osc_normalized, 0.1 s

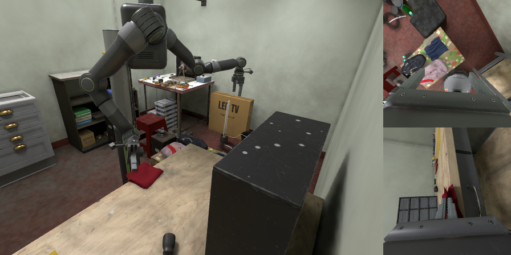R -6 -434 19, 16 -96 -24, -19 21 -96, 3. L 641 235 145, 0 0 -100, 0 -100 0, 110. Camera 132 -1117 534, 12 89 -44, 99 -12 3

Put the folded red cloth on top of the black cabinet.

[-0.007, 0.014, -0.016, 0.000, 0.002, -0.015, 1.00, 0.000, 0.000, 0.000, 0.000, 0.000, 0.000, -1.00]
